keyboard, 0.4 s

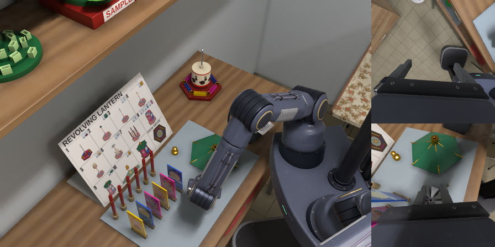R 87 1193 746, 10 74 66, 99 0 -16, 34. L 199 884 220, 0 100 0, -15 0 99, 110. Base. Camera 1257, 1 76 65, 100 -1 0

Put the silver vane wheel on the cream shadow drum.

R> a10 f6 s18
